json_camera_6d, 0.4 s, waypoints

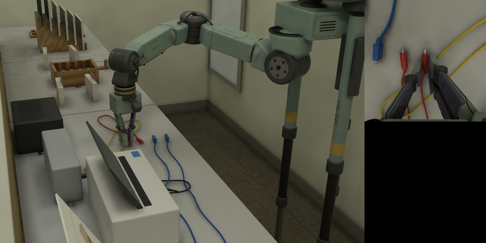R -171 51 1516, -1 92 39, -84 20 -50, 11. Base. Camera 666, 1 -92 -39
{"arm": {"position": [-0.171, 0.051, 1.516], "rotation": [0.537, 0.332, -0.776, -0.844, 0.201, -0.498], "gripper": 0.011}, "base": [0.000, 0.000, 0.000]}

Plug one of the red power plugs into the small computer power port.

{"arm": {"position": [-0.171, 0.041, 1.512], "rotation": [0.537, 0.333, -0.775, -0.844, 0.203, -0.497], "gripper": 0.000}, "base": [0.000, 0.000, 0.000]}
